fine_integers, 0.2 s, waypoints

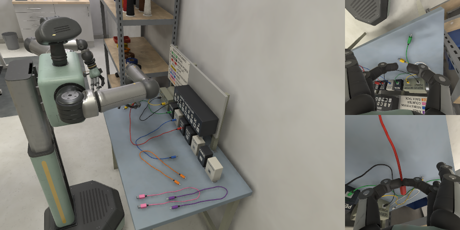R 415 176 119, 5 22 -97, -83 55 9, 0, tips 0 -10 128, 23 78 145, 0 7 130, -23 78 145. L 270 444 150, 28 -27 -92, 52 85 -9, 16, tips 0 18 129, 23 -101 131, 0 -16 130, -23 -103 129. Base. Camera 99 -1102 1020, 36 73 -59, 92 -39 8
41453,17598,11898,-13947,26364,2642,0,0,-1027,12801,2303,7829,14487,0,708,12992,-2303,7822,14484,26983,44411,14955,7359,26810,-2663,1588,0,1758,12884,2303,-10094,13072,0,-1600,13038,-2303,-10266,12891,0,0,0

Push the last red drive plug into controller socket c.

43984,15136,13513,-11975,27421,2413,19,0,134,12046,2303,7835,14477,0,-1310,11532,-2303,7820,14479,26973,44386,14932,7361,26806,-2639,1572,0,1748,12888,2303,-10320,12851,0,-1677,13006,-2303,-10353,12882,16,2,1
